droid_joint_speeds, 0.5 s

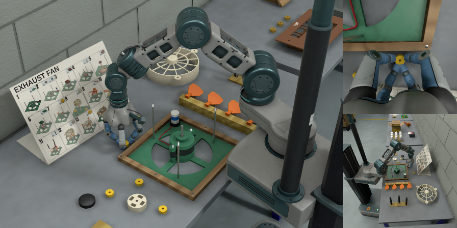R joints 8 -56 44 89 0 46 -8, 518 305 819, 0 0 -100, 56 83 0, 13, tips 0 -25 156, 26 0 156, 0 7 156, -6 0 157. Torso joints 578. Base. Camera -609 1089 2024, 58 -52 -63, -67 -74 0

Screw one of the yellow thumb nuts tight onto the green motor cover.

[0.02, -0.02, -0.12, 0.05, 0.00, 0.08, 0.00, 1.00, 0.000, -0.004, 0.002, 0.005, -0.002, 0.002, 0.000, 0.008, 0.007, -0.007, -0.002, 0.005, 0.000, 0.000, 0.000, 0.000]
